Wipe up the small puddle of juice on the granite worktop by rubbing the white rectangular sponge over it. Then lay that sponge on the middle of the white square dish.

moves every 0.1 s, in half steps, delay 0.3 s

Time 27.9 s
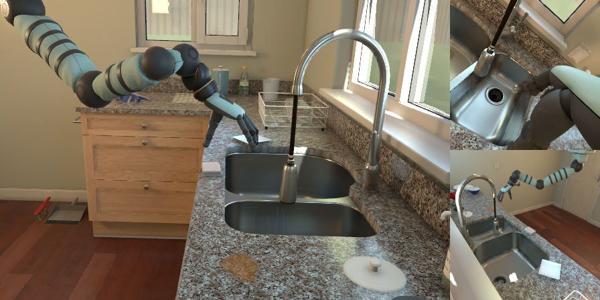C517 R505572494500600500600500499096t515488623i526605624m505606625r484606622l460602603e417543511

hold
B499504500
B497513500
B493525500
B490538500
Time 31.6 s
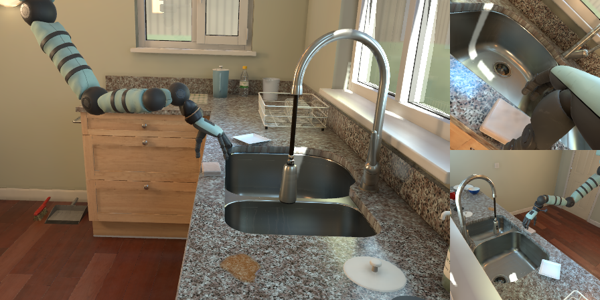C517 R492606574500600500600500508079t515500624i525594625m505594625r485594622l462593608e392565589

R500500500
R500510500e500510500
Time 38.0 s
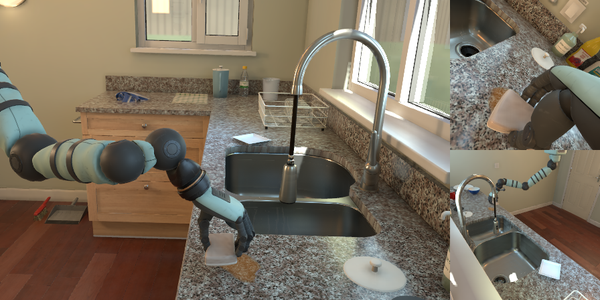C517 R503606427500600501599500511046t515514625i523575625m505575626r487571622l467569610e407567443

hold
hold
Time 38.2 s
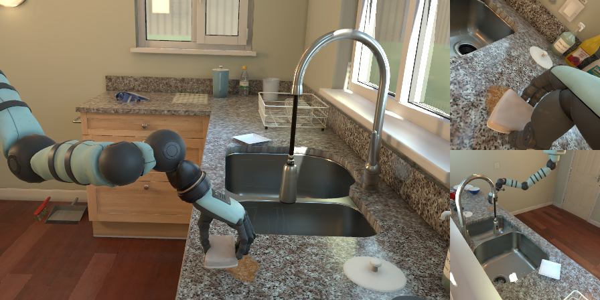C517 R503606425500600501599500511046t515514625i523575625m505575626r487571622l467569610e407567441

hold
R500520497
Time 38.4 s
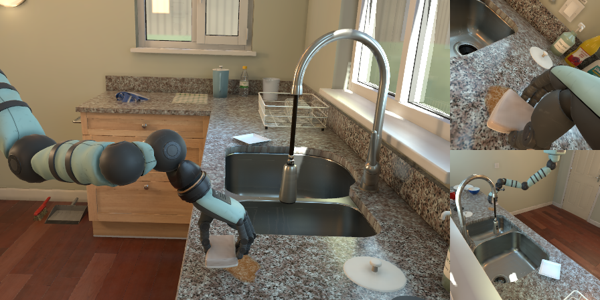C517 R503606426500600501599500511046t515514625i523575625m505575626r487571622l467569610e407567441

R501538494498500501500
R501544494
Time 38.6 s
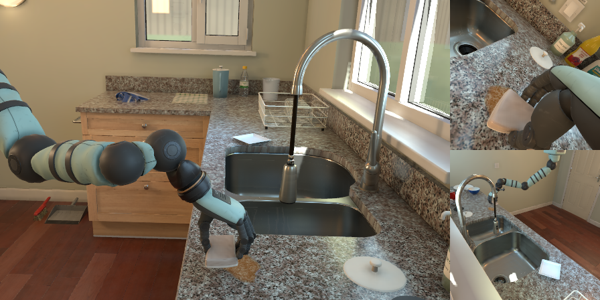C517 R503606426500600501599500511046t515514625i523575625m505575626r487571622l467569610e407567441

R503538495499502498500
R502530496
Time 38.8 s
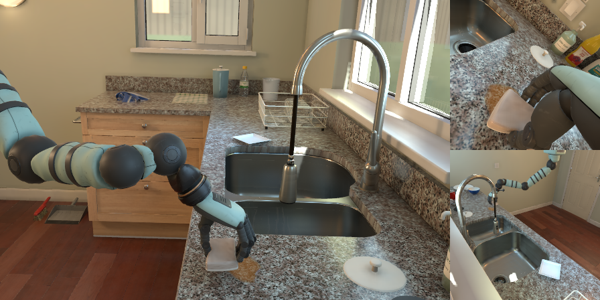C517 R503609425500600501599500511046t515514625i523575625m505575626r487571622l467569610e406568441

R503522497
R526512500
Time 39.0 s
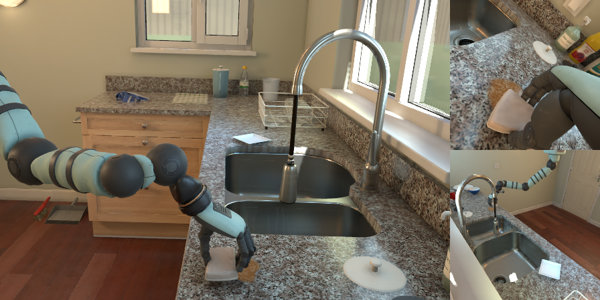C517 R503613424499600500599501511046t515514625i523575625m505575626r487571622l467569610e406569442

R548504505
R557498508r500498500
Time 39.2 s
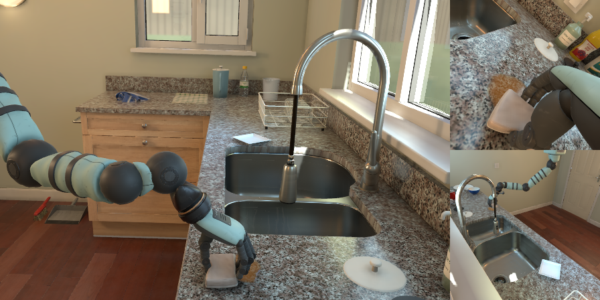C517 R504616424500600500600500510046t515514625i523575625m505575626r487571622l467569610e405571443

R556500506
R556500506
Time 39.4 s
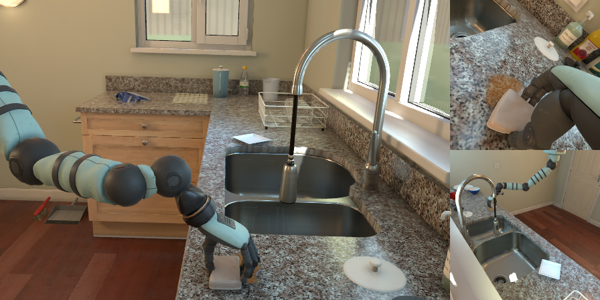C517 R507617424500600500600500510046t515514625i523574625m505574625r487570622l467569610e406570444

R549498507
R509500511
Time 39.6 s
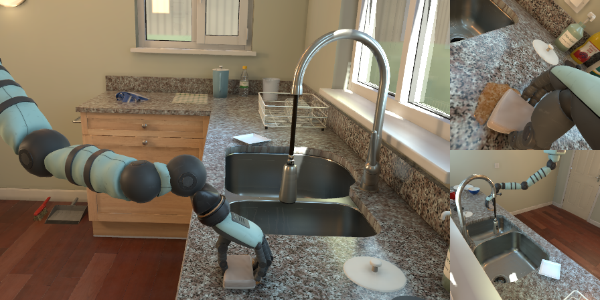C517 R515617425500600500599500510046t515514625i523575625m505574626r487570622l467569610e413562444

R462502513
R437504515
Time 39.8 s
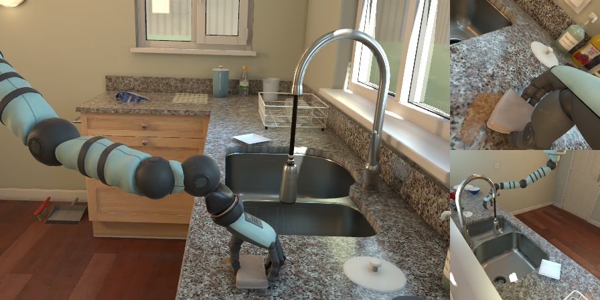C517 R520617426500600500599500510046t515514625i523575625m505574626r487570622l467569610e416559444

R439500513
R440500515
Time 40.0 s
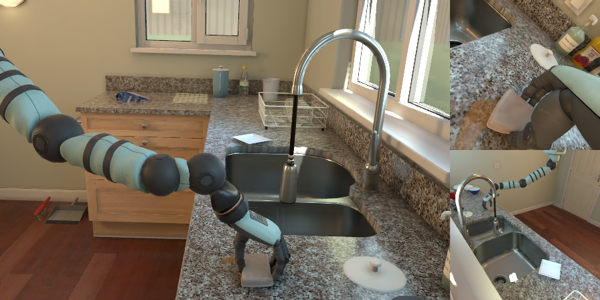C517 R517617427500600500600500510046t515514625i523575625m505575626r487570622l467569610e414562445

R448502516
R491502520
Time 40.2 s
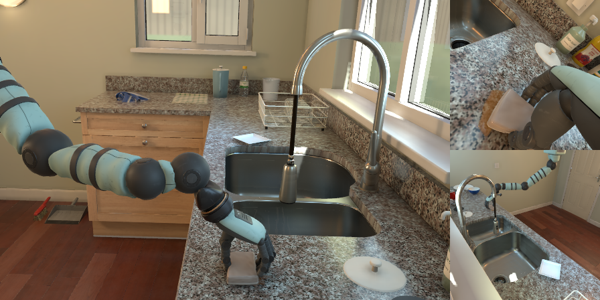C517 R511617429501600500600500510046t515514625i523575625m505575626r487570622l467569610e408569446

R534500524
R557498529
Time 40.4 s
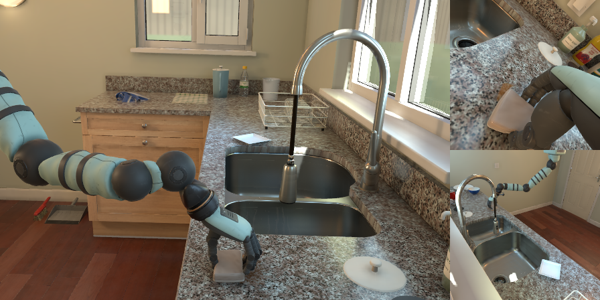C517 R506617430501600499600499510046t515514625i523575625m505575626r487570622l467569610e406571447

R555500527
R555500527
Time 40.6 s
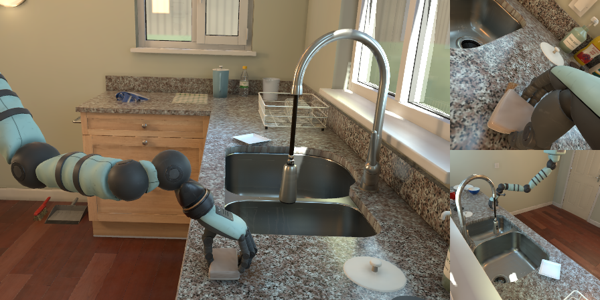C517 R506617432500600500600500510046t515513625i523575625m505575626r487570622l467569610e404573448

R546500525
R507500512
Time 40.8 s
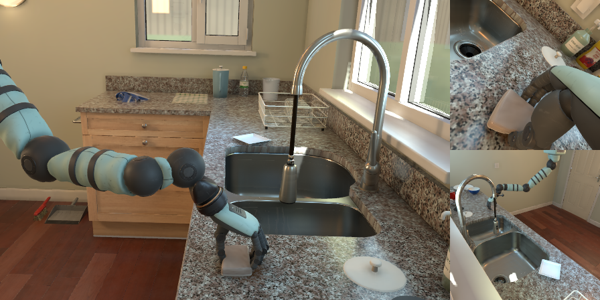C517 R513617436500600500600500510046t515513625i523575625m505575626r487570622l467569610e408570450

R463500499
R441502494
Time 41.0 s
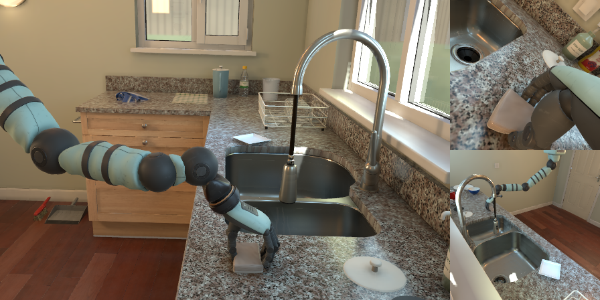C517 R520617439500600500600500510046t515513625i523575625m505575626r487570622l467569610e415565452

R442502495
R444502494
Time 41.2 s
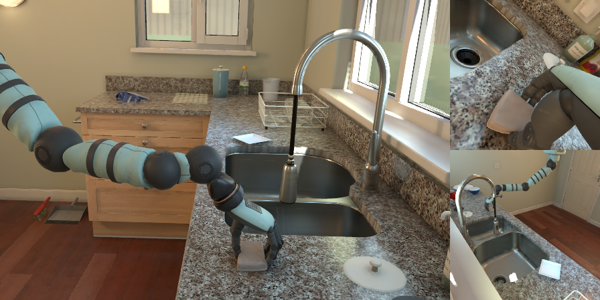C517 R516617439500600500600500510046t515514625i523575625m505575626r487570622l467569610e412568452

R447496494
R469474499
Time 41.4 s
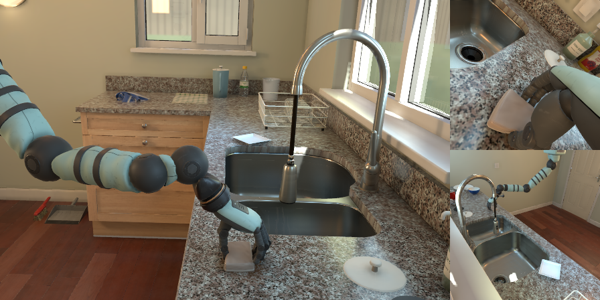C517 R510617439501600500600500510046t515514625i523575625m505575626r487570622l467569610e406573452

R493452511
R509446539
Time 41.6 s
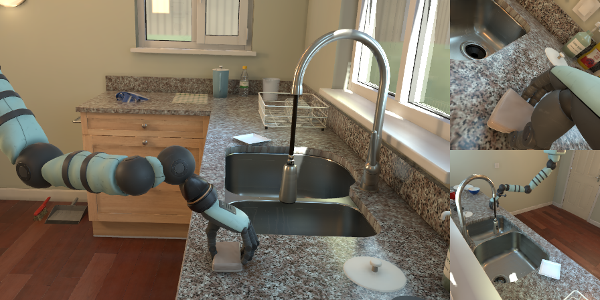C517 R503617438501600500600499510046t515514625i523575625m505575626r487570622l467569610e402576451

R510456569
R512476588
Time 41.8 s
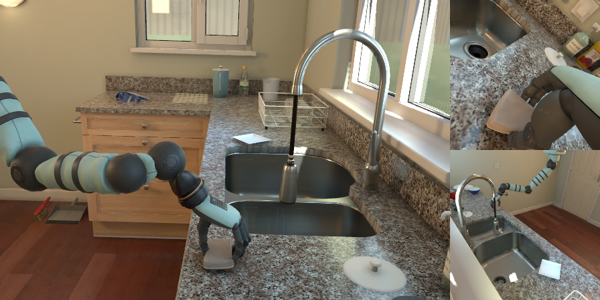C517 R502613439501600500600499510046t515514625i523575625m505575626r487570622l467569610e402576451

R514492594
R513500600
